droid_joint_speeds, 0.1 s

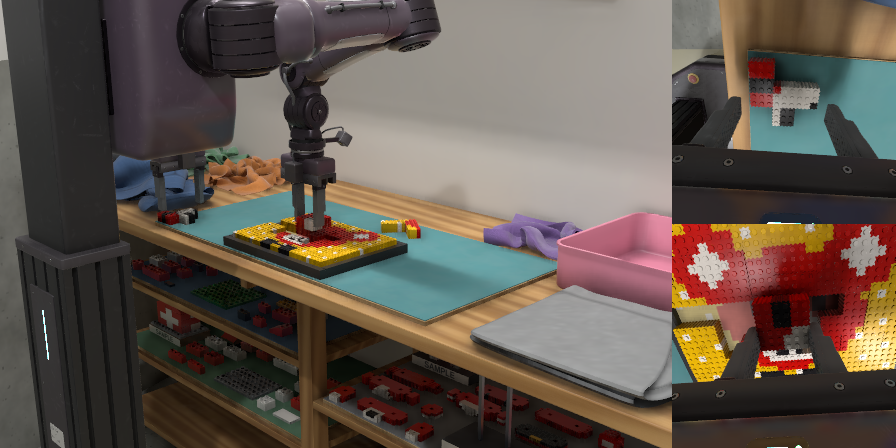R joints 93 8 -110 101 -70 0 2, 382 20 73, 0 0 -100, -1 -100 0, 46. L joints 93 89 -116 123 -70 -12 31, 314 367 56, 0 -1 -100, 100 -2 0, 82. Torso joints 726. Base. Camera -691 -1253 538, 64 72 -28, 74 -67 -2

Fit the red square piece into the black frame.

[-0.09, -0.28, 0.02, -0.20, -0.01, -0.03, 0.09, 0.67, 0.00, 0.01, 0.02, -0.01, -0.04, -0.01, 0.05, 0.25, 0.000, 0.000, 0.000, 0.00]
